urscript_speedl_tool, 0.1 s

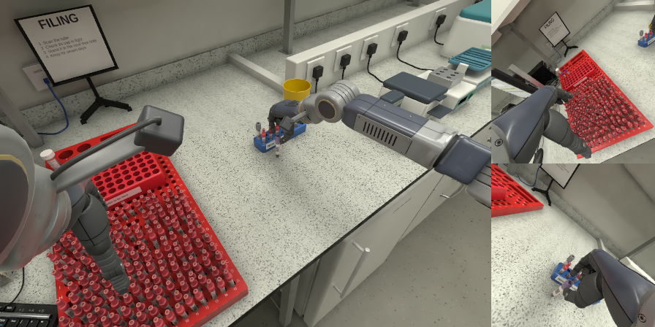R 62 466 587, -14 97 19, -55 -24 80, 15, tips 15 25 124, 15 67 125, 6 43 74, -10 40 66, -21 39 60. L -180 268 155, 0 100 0, 57 0 -82, 96, tips 15 12 123, 21 -106 124, 4 -106 125, -13 -107 122, -28 -104 102. Camera 555, -4 70 71, 100 6 0

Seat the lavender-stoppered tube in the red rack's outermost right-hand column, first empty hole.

speedl(in_tool([-0.005, -0.008, 0.012, 0.00, 0.00, 0.00]), a=5) # right
rq_move(227) # right
set_thumb([-0.010, 0.008, 0.000]) # right
set_index([0.000, -0.020, 0.002]) # right
set_middle([0.000, 0.000, 0.000]) # right
set_ring([0.000, 0.000, 0.000]) # right
set_little([0.000, 0.000, 0.000]) # right
speedl(in_tool([0.000, 0.000, 0.000, 0.00, 0.00, 0.00]), a=5) # left
rq_move(0) # left
set_thumb([0.000, 0.000, 0.000]) # left
set_index([0.000, 0.000, 0.000]) # left
set_middle([0.000, 0.000, 0.000]) # left
set_ring([0.000, 0.000, 0.000]) # left
set_little([0.000, 0.000, 0.000]) # left
